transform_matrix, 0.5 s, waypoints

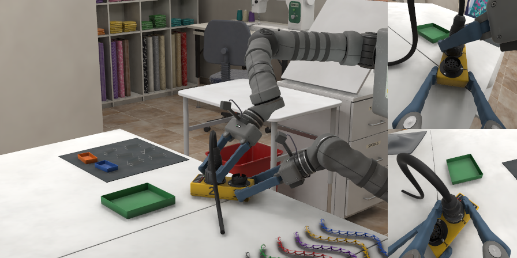R 721 -26 68, 73 12 -68, 17 -99 1, 50. L 644 22 24, 66 -58 -49, -66 -75 0, 74. Camera 1391 1411 661, -38 -88 -29, -92 40 -1
right matrix: 0.665 0.165 0.728 0.721 0.119 -0.986 0.115 -0.026 0.737 0.010 -0.676 0.068; gripper: 0.050
left matrix: 0.367 -0.660 0.655 0.644 -0.322 -0.751 -0.576 0.022 0.873 0.001 -0.489 0.024; gripper: 0.074

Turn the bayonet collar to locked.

right matrix: 0.681 -0.075 0.729 0.720 -0.051 -0.997 -0.055 -0.028 0.731 0.000 -0.683 0.068; gripper: 0.041
left matrix: 0.369 -0.652 0.662 0.644 -0.318 -0.758 -0.570 0.023 0.874 0.000 -0.487 0.021; gripper: 0.065
